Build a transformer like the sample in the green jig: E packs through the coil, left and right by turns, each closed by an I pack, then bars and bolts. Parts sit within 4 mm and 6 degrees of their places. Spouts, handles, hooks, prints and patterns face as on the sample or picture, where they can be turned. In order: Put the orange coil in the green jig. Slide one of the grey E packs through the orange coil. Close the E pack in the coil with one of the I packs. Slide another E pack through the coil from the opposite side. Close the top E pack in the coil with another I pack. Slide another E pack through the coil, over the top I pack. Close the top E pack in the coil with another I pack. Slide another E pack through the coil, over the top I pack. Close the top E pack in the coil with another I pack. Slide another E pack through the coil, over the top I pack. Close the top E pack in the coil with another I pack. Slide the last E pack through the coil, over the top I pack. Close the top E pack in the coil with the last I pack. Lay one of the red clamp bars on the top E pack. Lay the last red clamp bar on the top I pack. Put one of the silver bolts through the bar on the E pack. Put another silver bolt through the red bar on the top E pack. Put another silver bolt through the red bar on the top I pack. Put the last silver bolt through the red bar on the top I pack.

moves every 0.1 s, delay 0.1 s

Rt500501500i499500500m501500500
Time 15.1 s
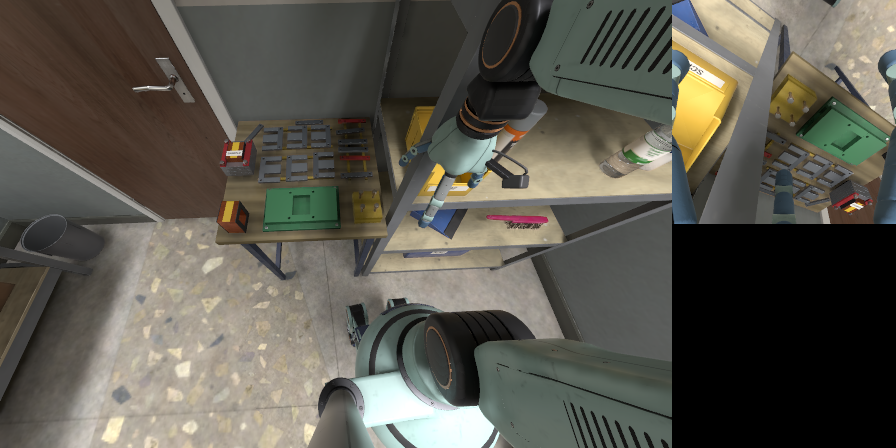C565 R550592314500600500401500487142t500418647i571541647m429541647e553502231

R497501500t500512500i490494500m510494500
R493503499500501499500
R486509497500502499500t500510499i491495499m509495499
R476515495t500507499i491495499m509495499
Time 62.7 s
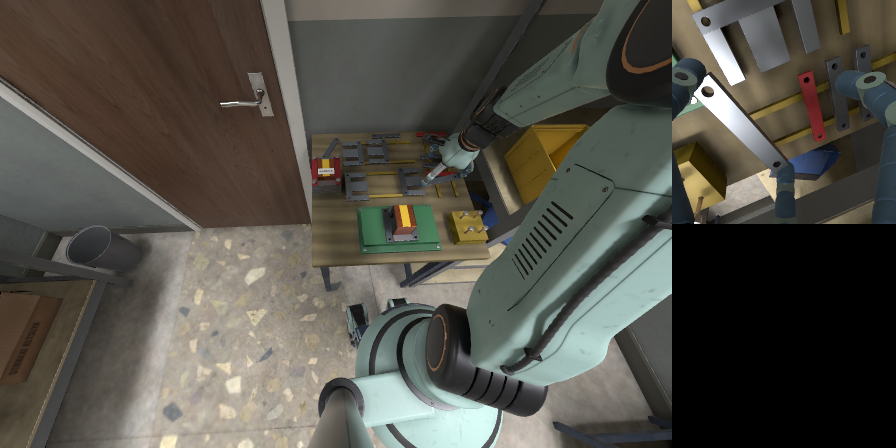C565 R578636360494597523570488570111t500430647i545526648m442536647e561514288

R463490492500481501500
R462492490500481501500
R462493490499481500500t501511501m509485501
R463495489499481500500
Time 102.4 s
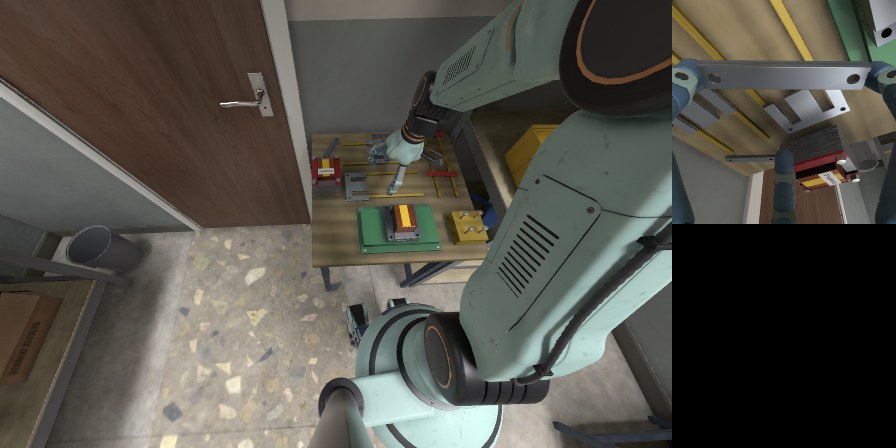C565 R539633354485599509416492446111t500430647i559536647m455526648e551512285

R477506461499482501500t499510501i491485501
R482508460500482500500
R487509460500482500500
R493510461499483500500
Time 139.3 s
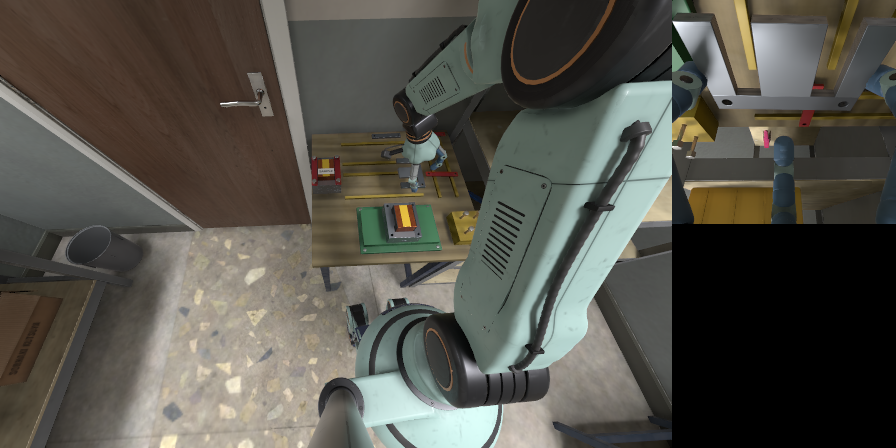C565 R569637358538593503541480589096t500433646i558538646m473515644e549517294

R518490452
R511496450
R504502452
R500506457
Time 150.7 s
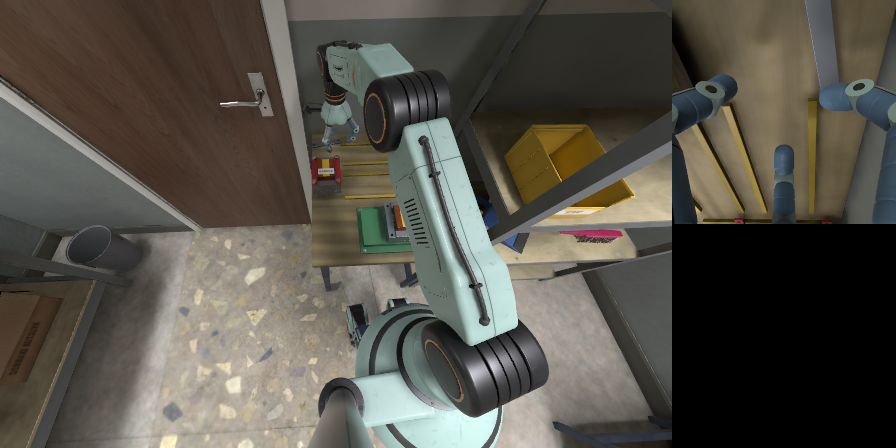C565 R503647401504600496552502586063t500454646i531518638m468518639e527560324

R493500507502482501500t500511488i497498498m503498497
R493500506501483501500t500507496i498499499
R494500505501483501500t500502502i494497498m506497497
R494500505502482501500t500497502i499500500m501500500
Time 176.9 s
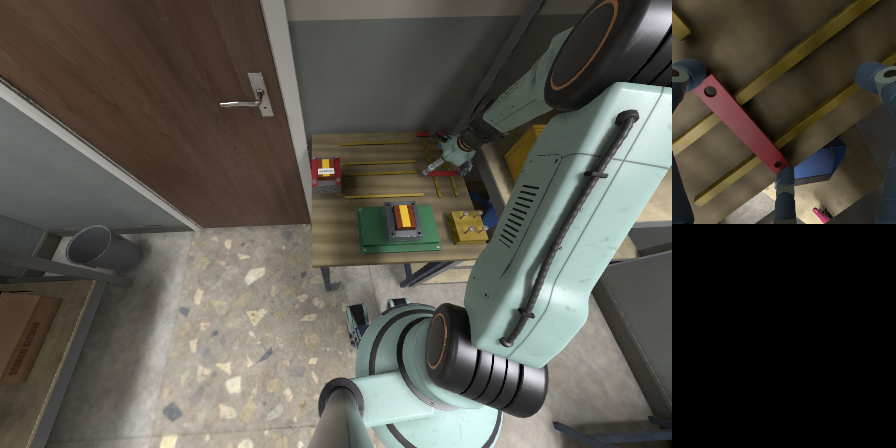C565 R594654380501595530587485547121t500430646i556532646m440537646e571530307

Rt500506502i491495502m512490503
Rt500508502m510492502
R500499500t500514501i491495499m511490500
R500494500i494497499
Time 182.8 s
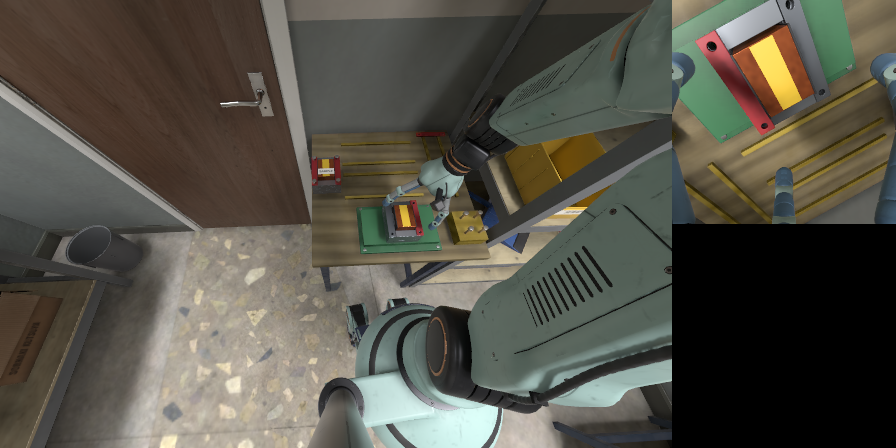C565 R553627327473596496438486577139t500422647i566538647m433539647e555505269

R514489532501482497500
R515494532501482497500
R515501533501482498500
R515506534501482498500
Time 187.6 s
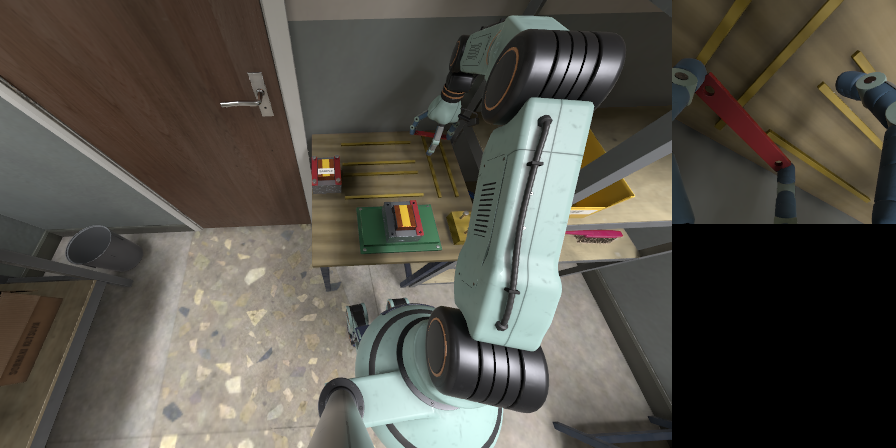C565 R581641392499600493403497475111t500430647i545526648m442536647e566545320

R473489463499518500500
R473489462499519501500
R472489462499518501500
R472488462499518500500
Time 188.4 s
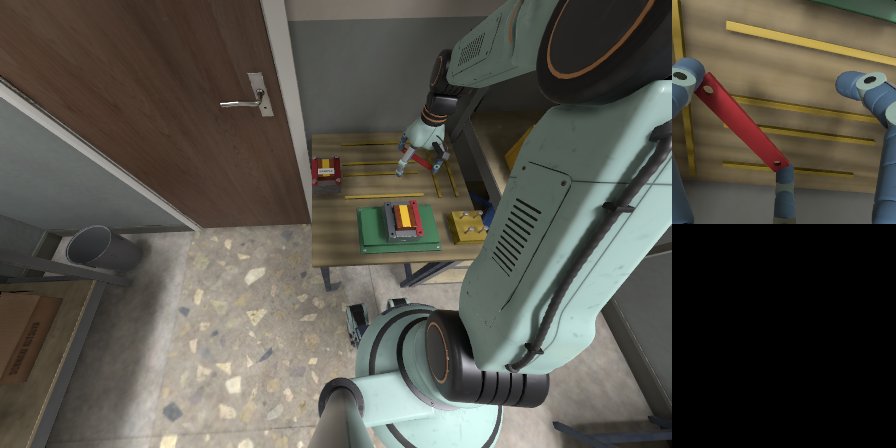C565 R556631359495600495405497530111t500429647i545526648m441535647e555518295

R471489460499518500500
R471490461500518501500
R472494462500518501500
R473497462499518501500
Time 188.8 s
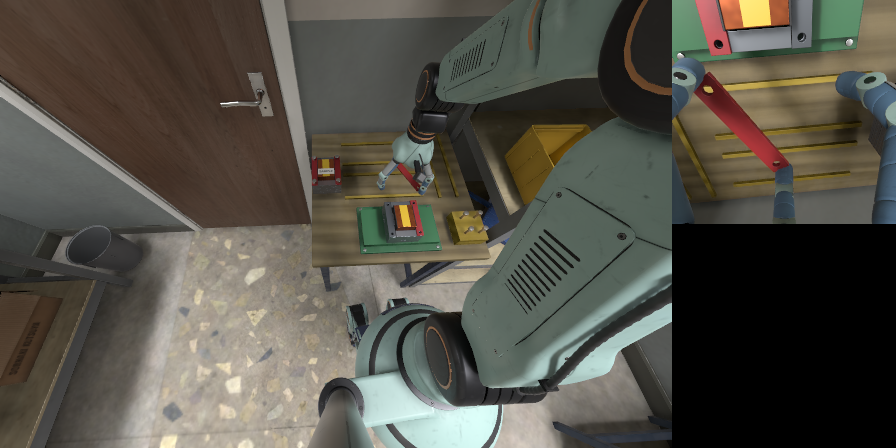C565 R543627342494600497416496555112t500429647i545526648m441534647e551509279

R475503463499518501500
R478508466499518500500t501511501
R481515470499517500500t501511501
R485520475499515501500t501511501
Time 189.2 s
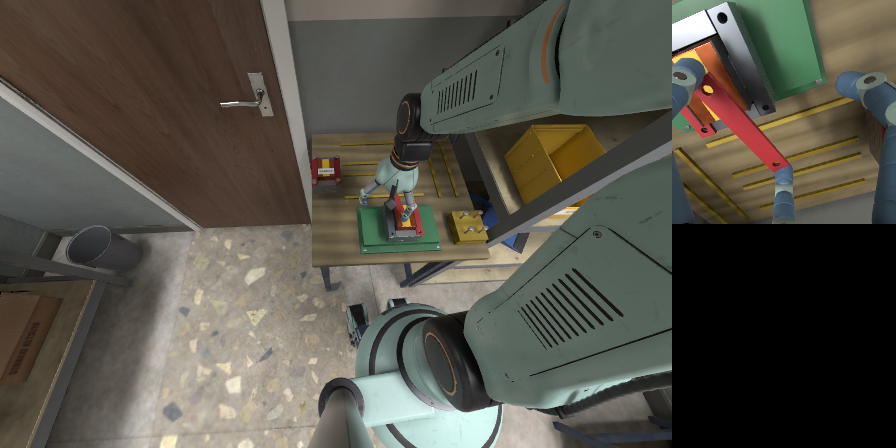C565 R533629327493600498434497575112t500429647i545526648m441534647e550505268

R491518482500511501500t501511502
R496513490500507500500t501511502
R498507496t501511502
Rt501511501
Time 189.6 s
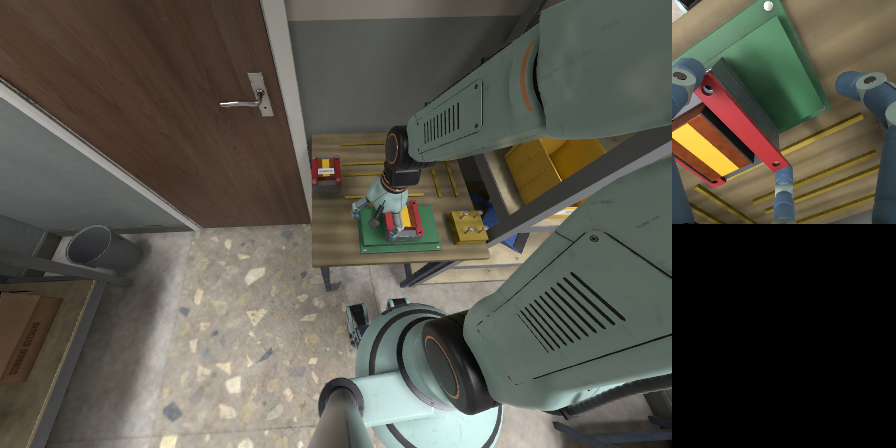C565 R529636320492600499446496584112t500429647i545526648m441534647e549505268

R500500500t501511501m509487501
Rt501511501
R501500500t501511502
R502502501500501501500t501511502
R504505501t501510502
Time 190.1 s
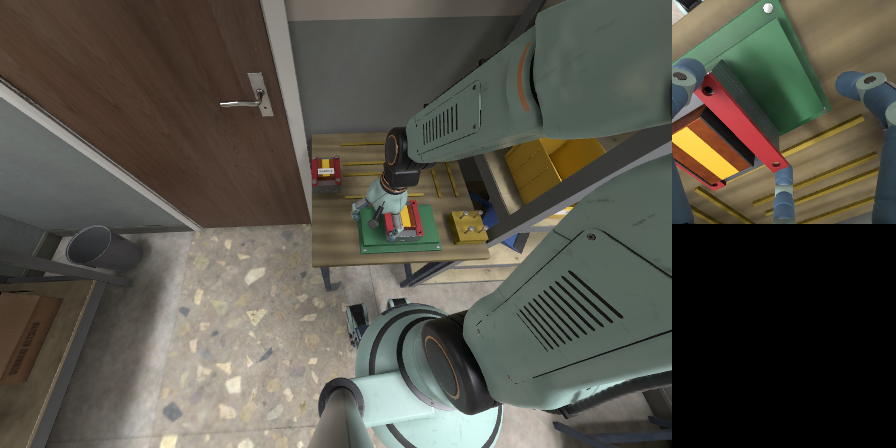C565 R529636320492600499446496584112t500429646i545526648m440535646e548505268

R505505501499501500500t501510501
R505504501t501511501
R503504501t501511501
R501504500t501510501
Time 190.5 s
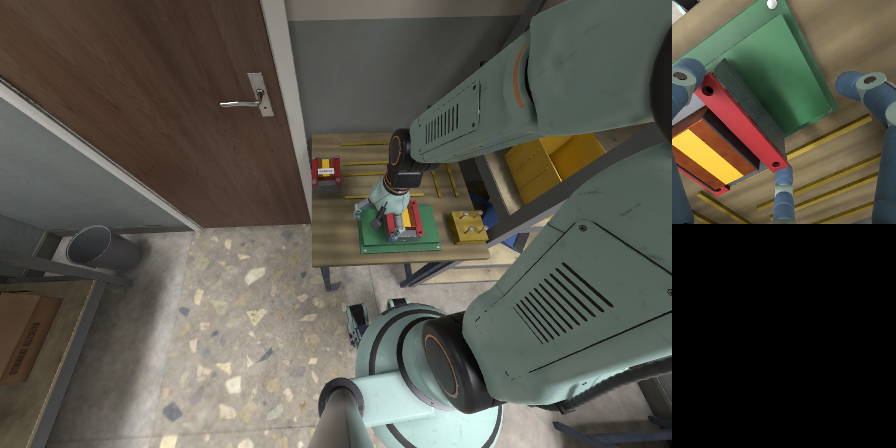C565 R531638320491600498447497585112t500429646i545526648m440535646e548506270

Rt501510501
R500500500t501510502
Rt501510502
Rt501510502
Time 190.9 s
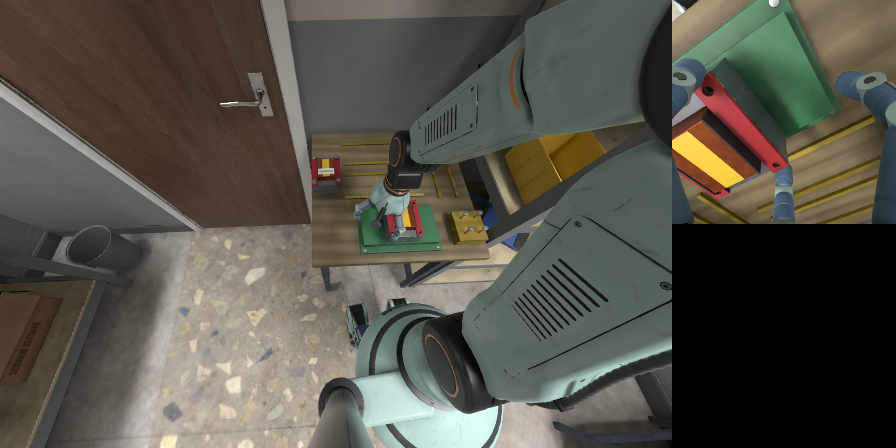C565 R531639320491600499447497585112t500430646i545526648m440535646e548506271

Rt501509502
Rt501506502i504502501m508492502
Rt501500502i513507501m500496503
Rt500494501i521512500m494502502
Rt500490500i521512498m491506500
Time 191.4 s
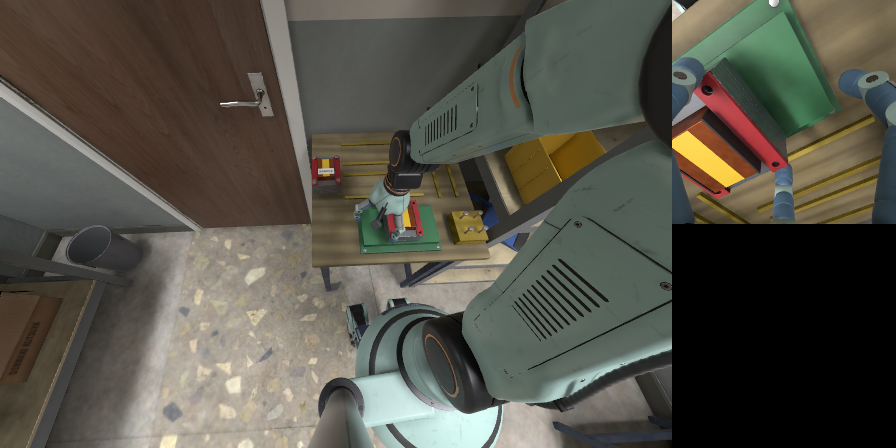C565 R531639320492600499447497585117t500428647i549529649m439534647e548506271

Rt500494499m492506498
Rt500495499i507504498m495504499
Rt500497499
Rt500498499m499501500
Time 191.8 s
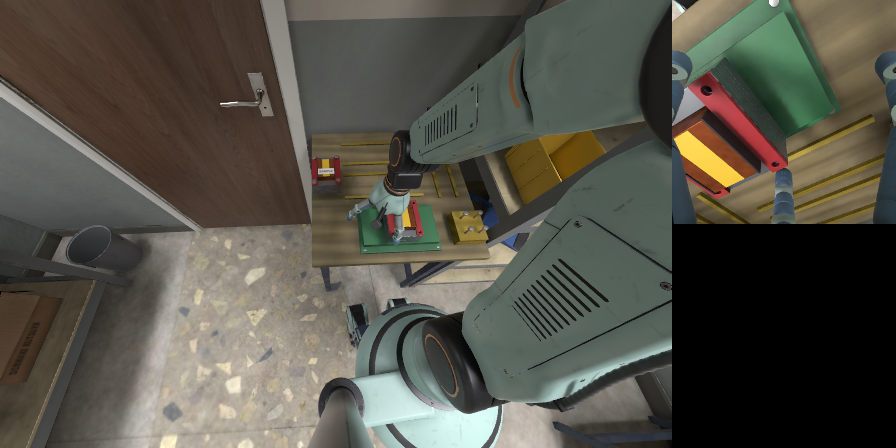C565 R531639320492600499447497585142t500419647i570540647m430540647e548506271

hold
R500495500t500501500
R501490500t500506501i495497500m505497500
R504489500t500513501i490494500m510494500
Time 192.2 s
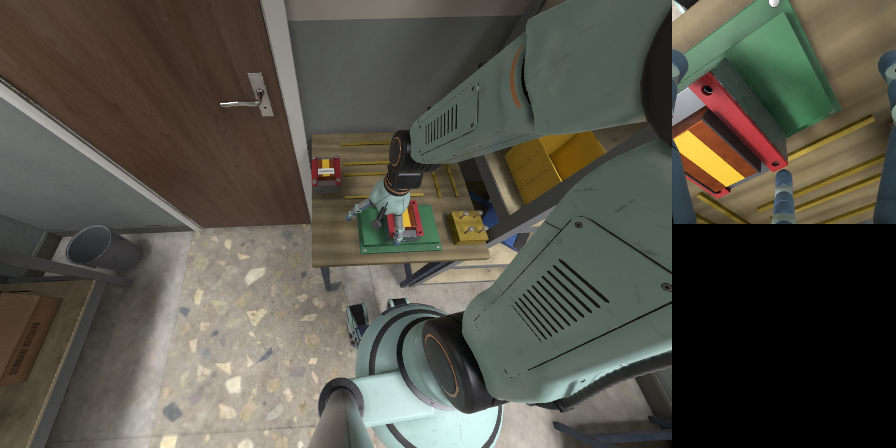C565 R532638320491600499447497585142t500418646i571541647m429541647e548506270

R508491500t500512500m510495500
R520491500t500509499i491495499m509495499
R532490500t500506499i491495499m509495499
R542489500500500499500t500505500i491495500m509494500
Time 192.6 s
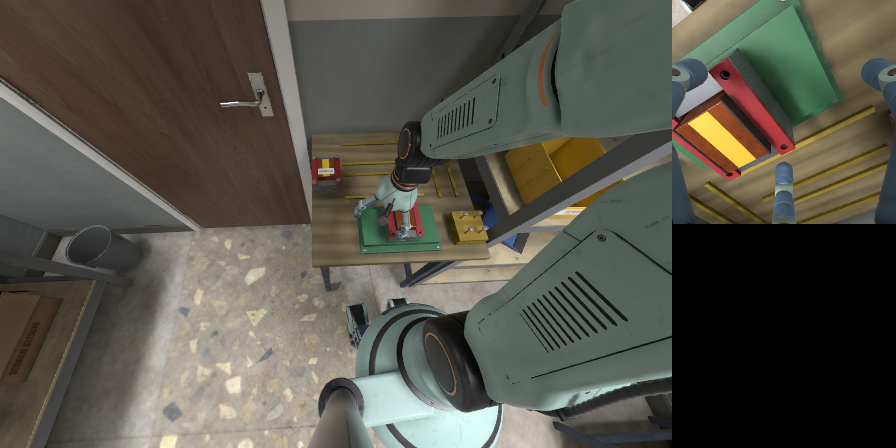C565 R536634320491600499447497585122t500431647i560535647m441534647e550505266

R547489500500500498500t500505500i490494500m510494500
R549491499500500497500t500506500i489494500m511494500
R550493498t500508500i490494500m510494500
R551495496501500497500t500509500i490494500m510494500
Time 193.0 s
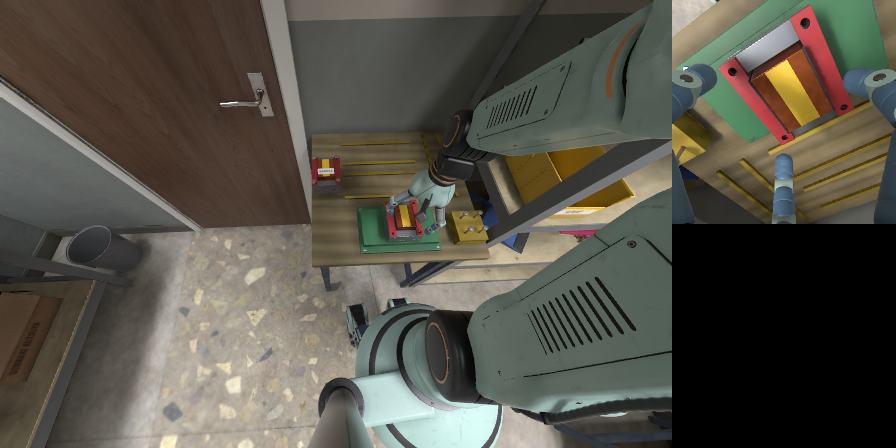C565 R555629320493600499447497585098t500438647i548528647m453527647e552503262

R550499494501499497500t500509500i490494500m510494500
R550506491500499496500t500508500i490494500m510494500
R548512489500500496500t500508500i490494500m510494500
R544514489500500496500t500511500i489494500m511494500
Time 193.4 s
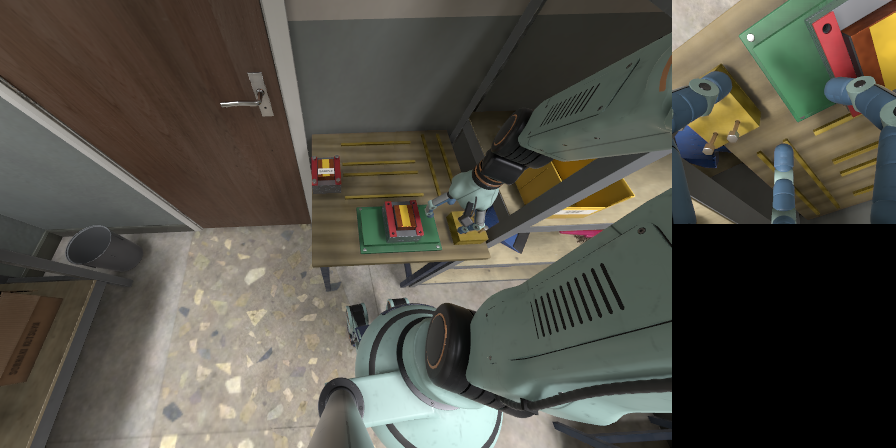C565 R577629317496600500446498584073t500449647i536521647m464520647e555504263

R539511491t500512500i489494500m511494500
R530507494500500497500t500512500i489494500m511494500
R519503497t500512500i495497500m505497500
R509501499t500512500i495497500m505497500
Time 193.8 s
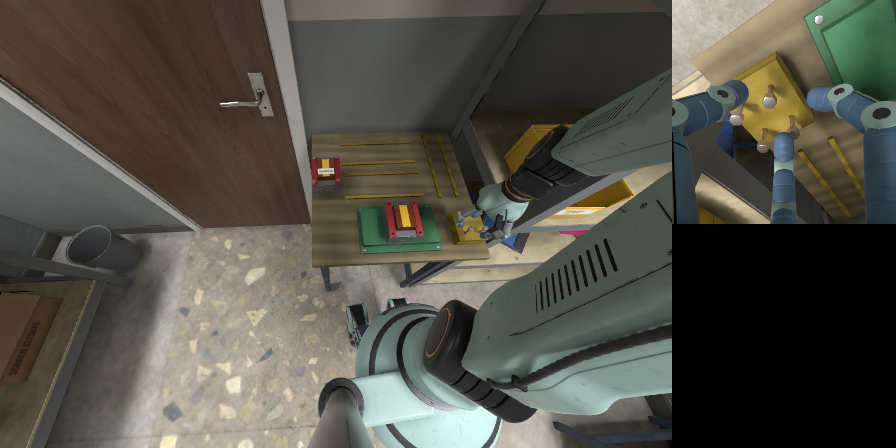C565 R594634313499600500446499584045t500463647i523514647m477513647e559505268

Rt500512500
Rt500502499i494497498m506497498
Rt500504500i499499500m501499500
R500501500t500503499i497498499m503498499
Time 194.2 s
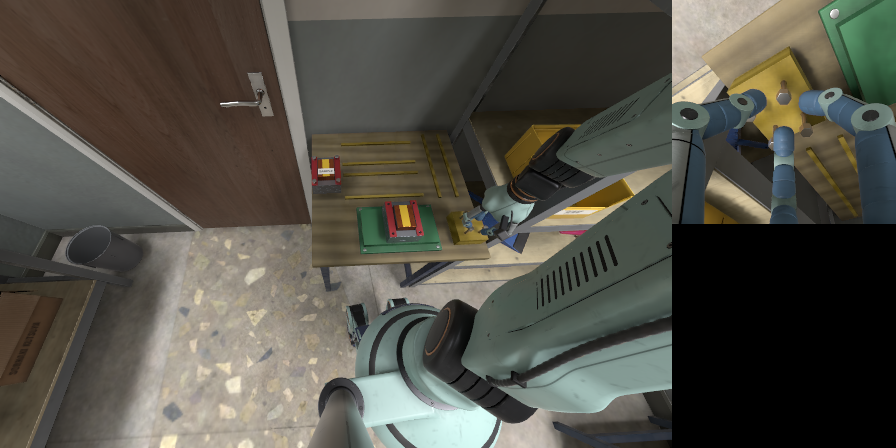C565 R596634313500600500446500584028t500476647i518511647m482510647e560505268

R500504501501499500500t500504501i501501501m498501501
R500508501t500503499i496498498m504498498
R500513500500499499500t500501500i502501500m498501500
R499515500
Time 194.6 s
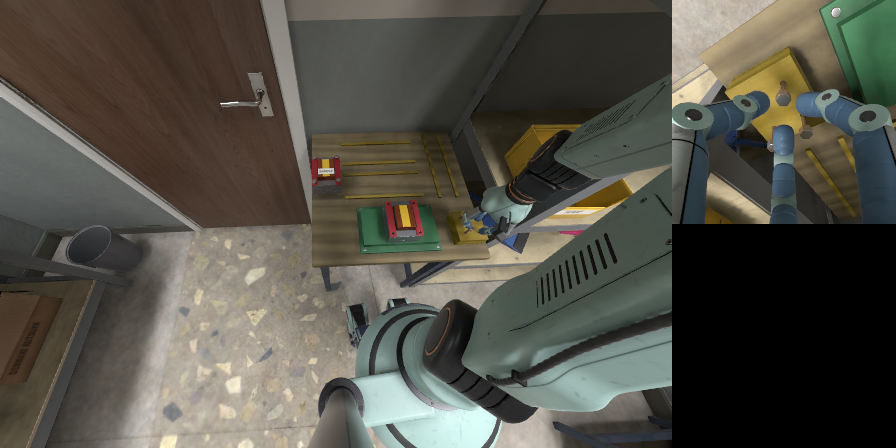C565 R596636313500600501446499584024t500479647i516510646m483509646e561506270

R499513501
R500510500t500504501i497498501m503499501
R501505500i497498501m503498501
Rt500505500i496498500m504498500
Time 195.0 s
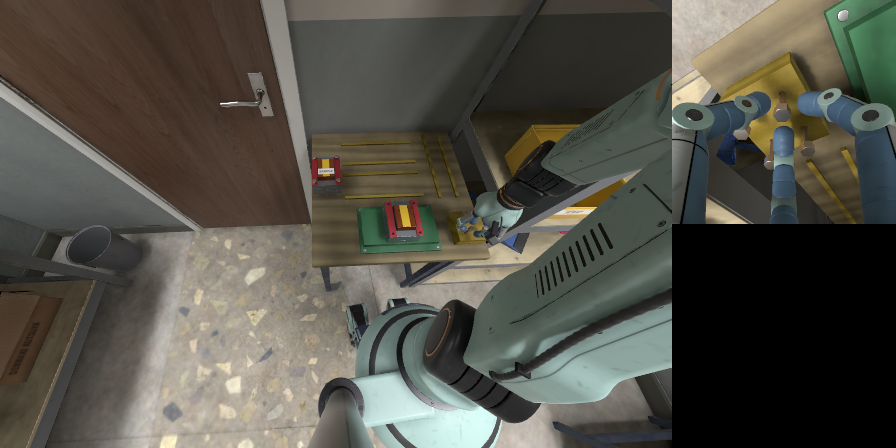C565 R596641313501600500445500584024t500480647i518510646m482510646e564508274

R500500500t500506500i495497500m505497500
Rt500506500i495497500m505497500
Rt500505500i495497500m504497500
Rt500504500i495497500m505497500
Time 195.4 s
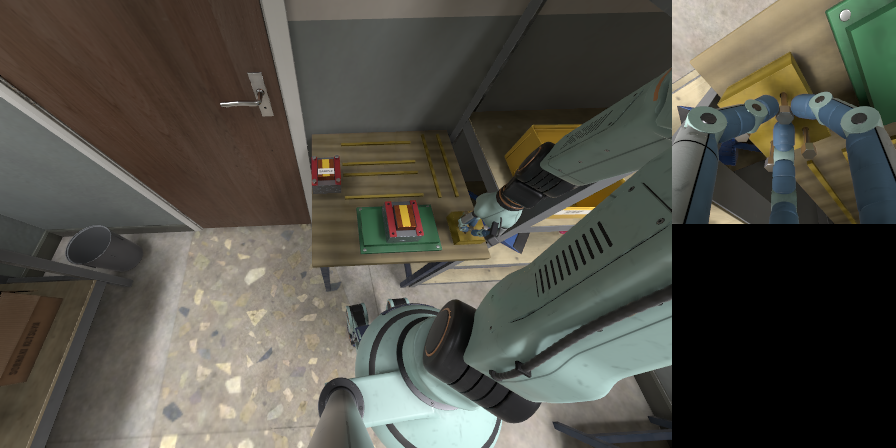C565 R596642313501600500445500584012t500487647i512507647m488507647e564508274

Rt500508496i490494494m510494494
R500499500t500516490i481489486m519489486
R500495500t500522486i474485479m526485479
R500488500t500521487
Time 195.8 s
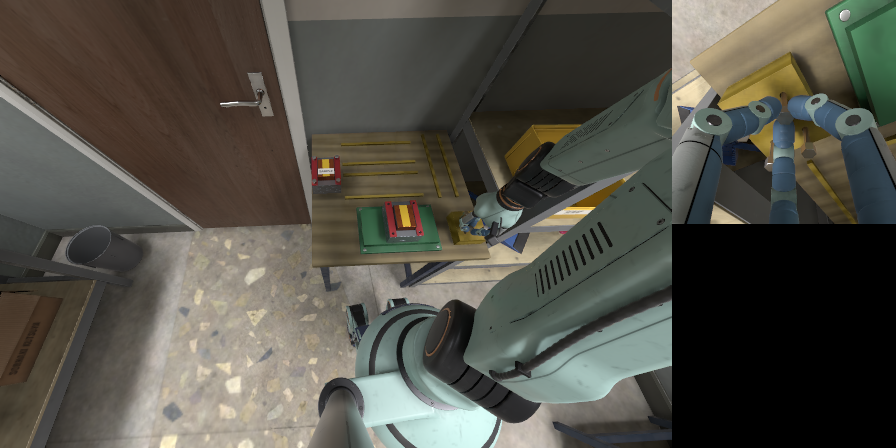C565 R596641313501600500445500584007t500489647i510506647m490506647e564508274

R500480500t500520488m525486481
R498475500
R492474499500499500500
R483474498
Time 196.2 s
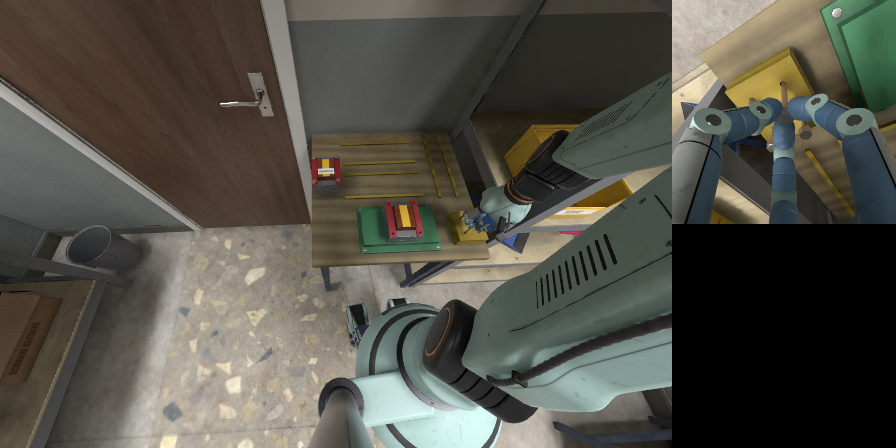C565 R596634313501600501445500584006t500490646i510506646m490506646e560505268

R470476497
R458479496500499501500
R453484495500498501500
R452489495
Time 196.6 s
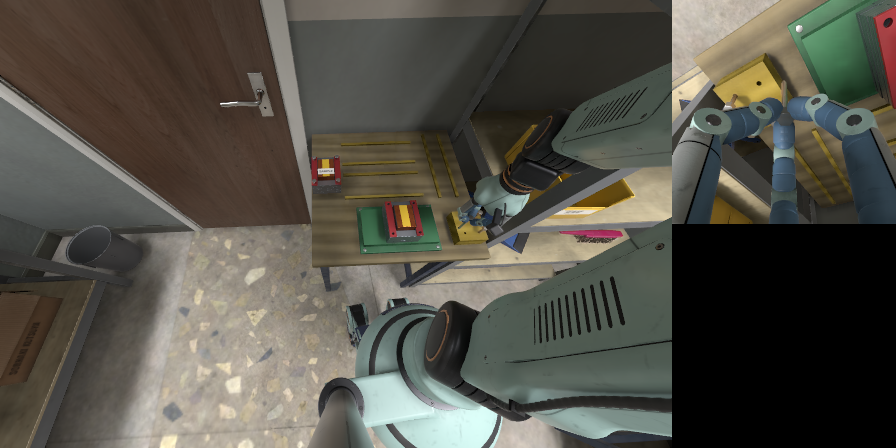C565 R584623312501600501444500583006t500490646i510506646m490506646e552502255

R454494496
R458499496
R469502497
R481503498
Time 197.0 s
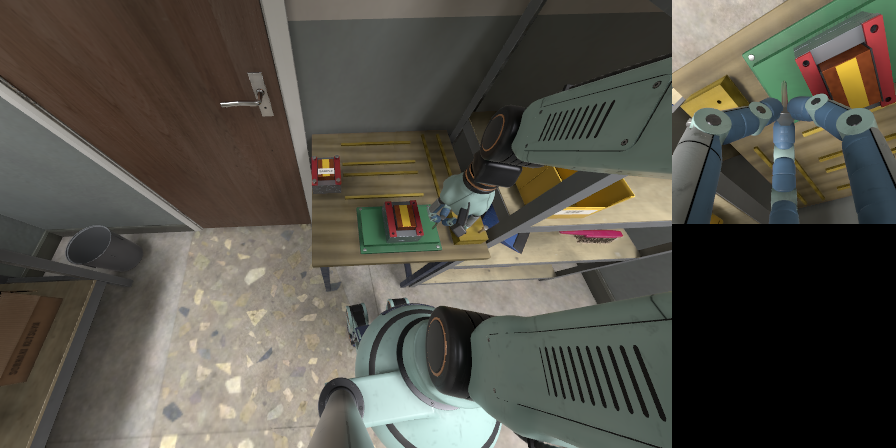C565 R564620310501600501443500582006t500490646i510506646m490506646e550501244

R491502500
hold
hold
hold
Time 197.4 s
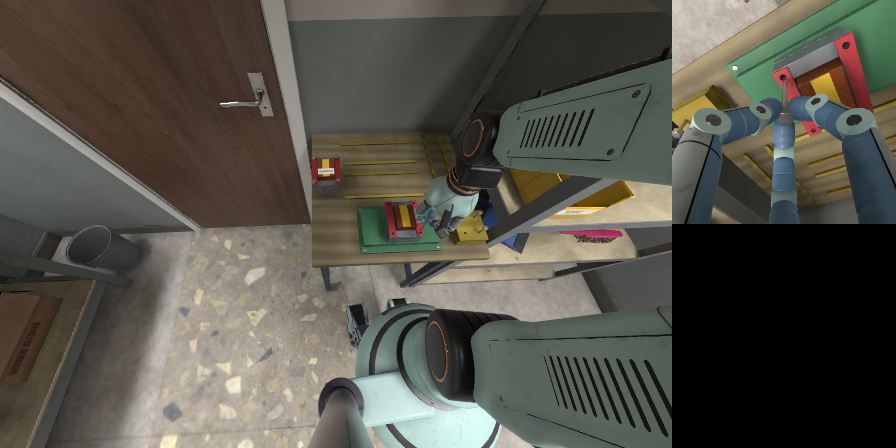C565 R559621310501600501443500582006t500490646i510506646m490506646e551501244

R500503500499499500500
R500507499
R500508500
R500508500
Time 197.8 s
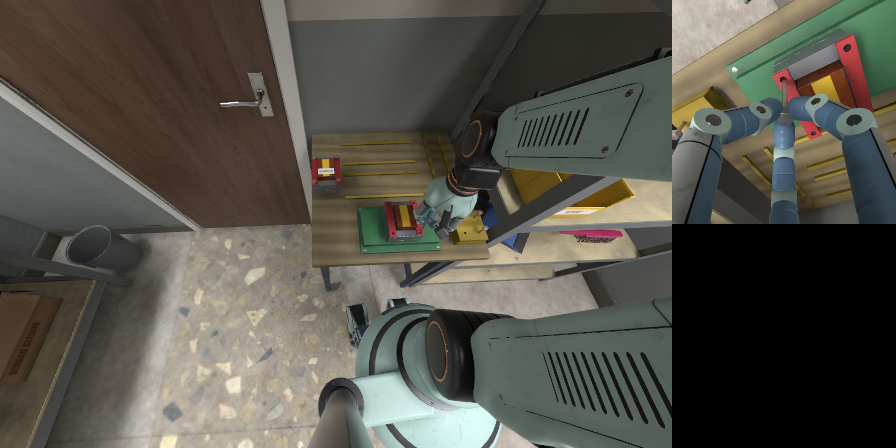C565 R559622310501600500442500582006t500490646i510506646m490506646e551501245

R500511499
R500514500
R500516500
R500517500
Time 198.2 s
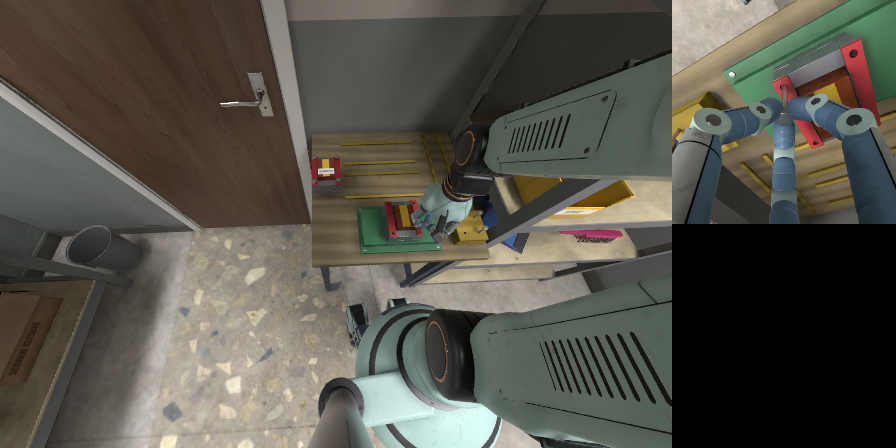C565 R559627310501600500442501582006t500490646i510506646m490506646e551502250

R500518500
R500517500
R500513500
R500509500
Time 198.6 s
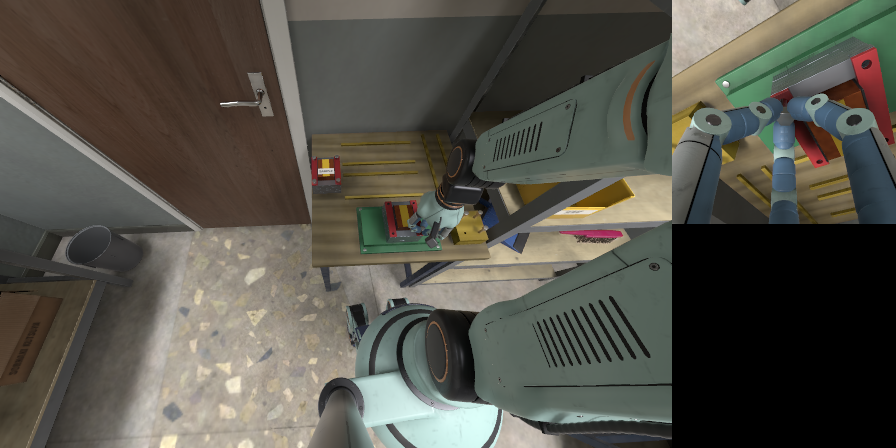C565 R559635310501600500442501582006t500490646i510506646m490506646e552503257

hold
R500501500
hold
R500501500
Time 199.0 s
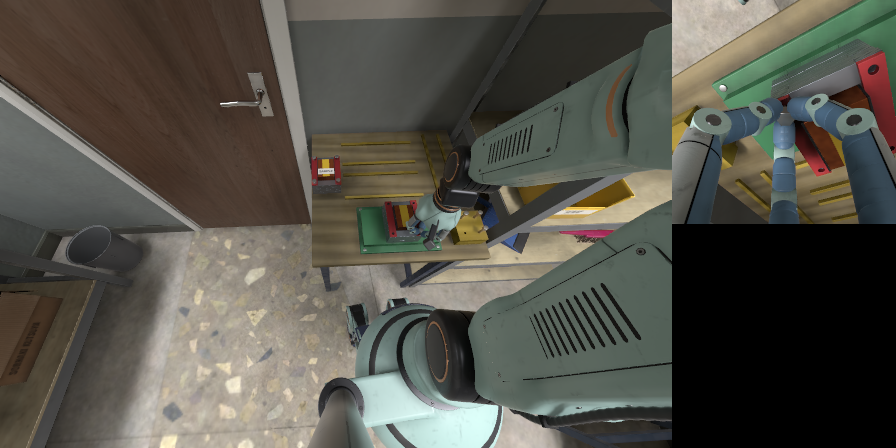C565 R559637310501600500442500582006t500490646i510506646m490506646e552503260

Rt500515491i480489486m519489487
Rt500505497i493496496m507496496
Rt500499500i501500500m499500500
Rt500497500i502501500m497502500
R500500500t500495500i504502500m496502500
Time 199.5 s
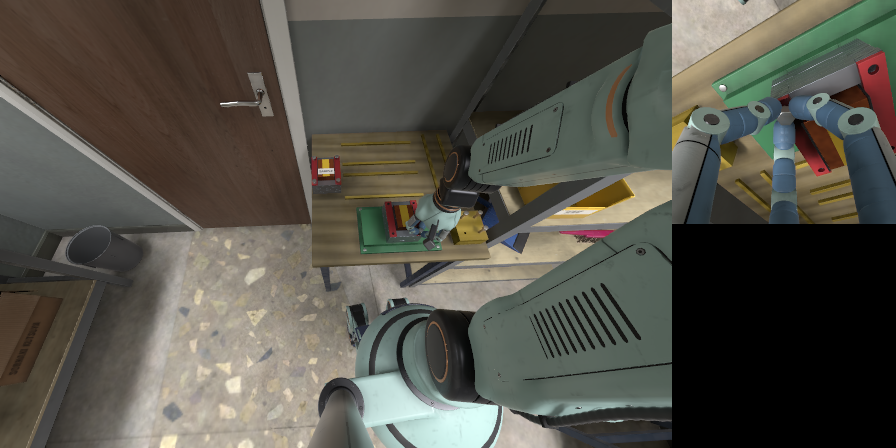C565 R559637310501600500442500582009t500489646i512507647m489507646e552503260

R500495500t500492500i505503499m494503500
R501488501t500493500i505503500m493504501
R507483503t500495500
R515481507500501500500m498501500
